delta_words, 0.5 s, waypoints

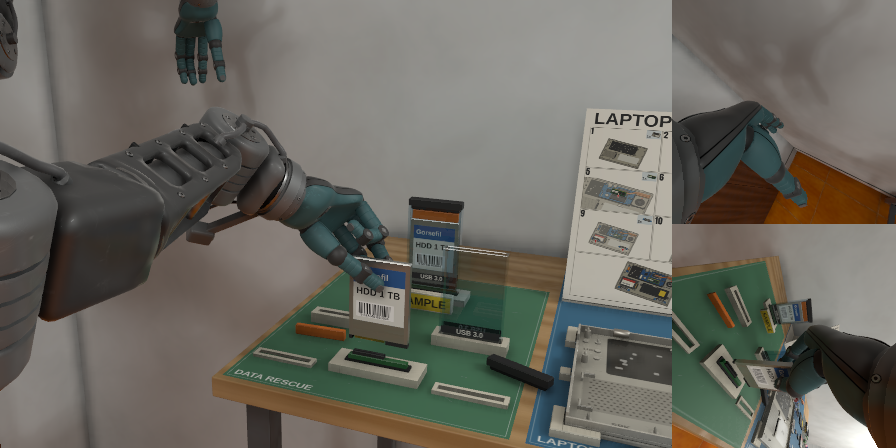R 47 258 688, 67 71 -22, 36 -5 93, 2, tips 15 37 124, 24 53 126, 6 53 125, -10 38 59. L -223 72 1194, 12 99 -3, 50 -8 -86, 96, tips 15 12 123, 21 -106 124, 4 -106 125, -13 -107 122. Camera 373, 0 28 96, 100 -1 0

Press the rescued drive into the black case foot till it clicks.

R down 13 away 1 tipnear 1 tipleft 1 close 2t502520492i497488495m499491495r500500500 L right 0
